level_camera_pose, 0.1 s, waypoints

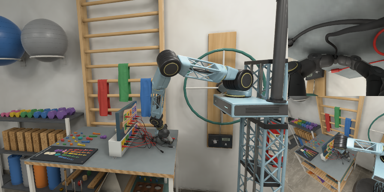R 158 587 1381, 30 85 44, -72 -10 69, 5, tips 0 -16 157, 30 122 159, 0 12 160, -30 122 159. Camera 1394, -1 15 99, 100 4 0
R540647595530585544428490569005t500500500i500500500m500500500r500500500

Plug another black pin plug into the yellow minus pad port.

R539643595530585544428489569000t500502499i500487510m500496498r500486510
